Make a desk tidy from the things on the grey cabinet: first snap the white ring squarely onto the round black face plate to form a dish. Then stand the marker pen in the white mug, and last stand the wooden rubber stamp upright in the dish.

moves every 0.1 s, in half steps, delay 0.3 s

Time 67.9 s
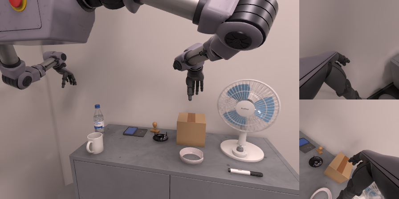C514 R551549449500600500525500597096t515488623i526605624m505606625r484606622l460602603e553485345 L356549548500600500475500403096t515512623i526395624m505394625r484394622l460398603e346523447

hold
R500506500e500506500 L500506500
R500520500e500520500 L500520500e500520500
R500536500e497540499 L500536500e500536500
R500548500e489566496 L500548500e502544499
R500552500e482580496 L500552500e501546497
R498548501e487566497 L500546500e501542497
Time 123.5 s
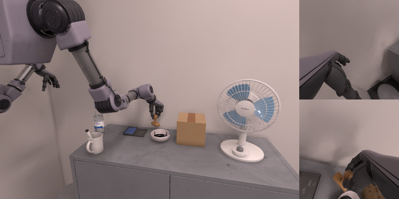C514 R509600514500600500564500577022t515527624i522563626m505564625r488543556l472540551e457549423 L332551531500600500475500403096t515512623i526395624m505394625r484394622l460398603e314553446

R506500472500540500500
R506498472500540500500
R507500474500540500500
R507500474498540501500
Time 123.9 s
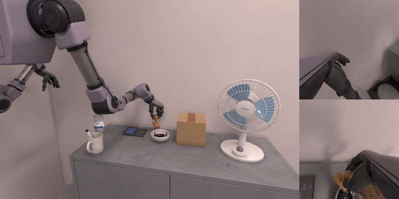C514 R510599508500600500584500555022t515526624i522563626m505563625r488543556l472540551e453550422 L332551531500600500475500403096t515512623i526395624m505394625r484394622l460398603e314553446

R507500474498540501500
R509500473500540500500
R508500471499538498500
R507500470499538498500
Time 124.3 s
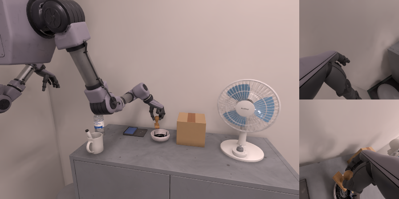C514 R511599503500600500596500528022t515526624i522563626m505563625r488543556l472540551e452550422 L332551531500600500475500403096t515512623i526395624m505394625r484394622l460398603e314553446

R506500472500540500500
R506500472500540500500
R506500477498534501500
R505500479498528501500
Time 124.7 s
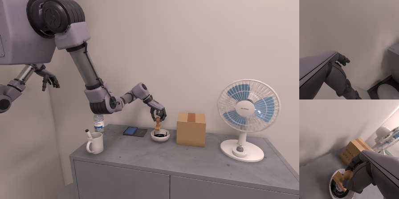C514 R513599496500600500600500496022t515526624i522563626m505563625r488543556l472540551e451550423 L332551531500600500475500403096t515512623i526395624m505394625r484394622l460398603e314553446

R504498487500516500500
R502498495500506500500
R500500500
hold
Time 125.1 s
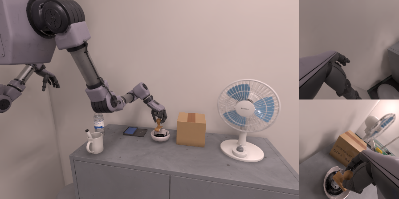C514 R514599492500600500597500476022t515526624i522563626m505563625r488543556l472540551e452549424 L332551531500600500475500403096t515512623i526395624m505394625r484394622l460398603e314553446

R498502501
R497516499503500496500
R496534497504500496500
R498546496503500496500
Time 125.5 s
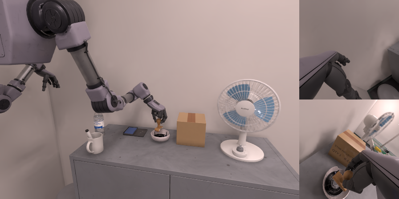C514 R514599492500600500597500475022t515526624i522563626m505563625r488543556l472540551e452549425 L332551531500600500475500403096t515512623i526395624m505394625r484394622l460398603e314553446

R499550498
R500542500
R498532501
R500516500
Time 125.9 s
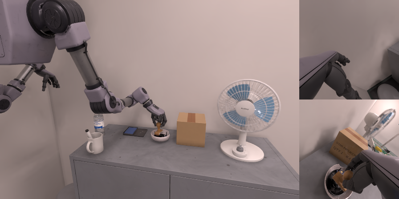C514 R514606491503600502597498475022t515526624i522563626m505563625r488543556l472540551e451550424 L332551531500600500475500403096t515512623i526395624m505394625r484394622l460398603e314553446

hold
hold
R500500500
Rt502516496i499489497m500494498
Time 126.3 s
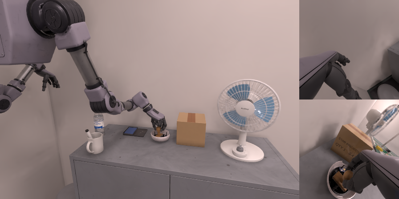C514 R514612491503600502597498475022t515526624i522563626m505563625r488543556l472540551e450549425 L332551531500600500475500403096t515512623i526395624m505394625r484394622l460398603e314553446

Rt500505499i500496499m500498499
Rt500499500i500501500m500501500
hold
Ri500501500m500501500
Rt501500500i500501500m500501500
Rt500498500i500503500m500503500
Rt500494500i501508500m500508500r500499503l500499502
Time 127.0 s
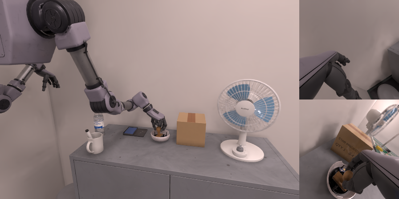C514 R514612491503600502597498475026t514524624i522565626m505565625r488543556l472540551e450549425 L332551531500600500475500403096t515512623i526395624m505394625r484394622l460398603e314553446

Rt500491500i501512499m500510500r500498506l501498505
Rm500509500r500497507l501497505
Rt500497500r500499506l500498506
Ri500501500r500500504
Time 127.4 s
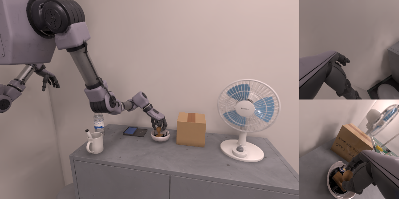C514 R514612491503600502597498475031t515522624i522568626m505568625r488542556l472540551e450549425 L332551531500600500475500403096t515512623i526395624m505394625r484394622l460398603e314553446

R500496500r500500503l500500503
R500476500t500499500i500501500m500502500
R500454500m500501500
R494436501t500496500i500505500m500504500
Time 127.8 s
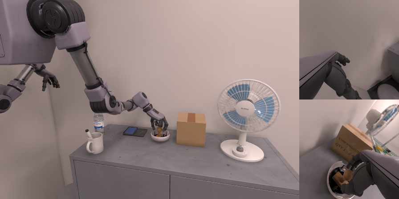C514 R514612491503600502597498475046t515516624i523578625m505577625r489540564l473537558e450549425 L332551531500600500475500403096t515512623i526395624m505394625r484394622l460398603e314553446

R484426504t500498500i500501500m500501500
R476426505t500496500i500504500m500504500
R474432506t500499500i500501500m500501500
R474438506t500496500i500504500m500504500
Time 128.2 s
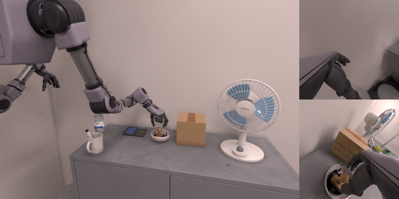C514 R513603491503600502597498475049t515515624i523579625m505579625r489540566l473537559e450550423 L332551531500600500475500403096t515512623i526395624m505394625r484394622l460398603e314553446

R479450506t500494500i501505500m500506500
R487468505m500505500
hold
hold
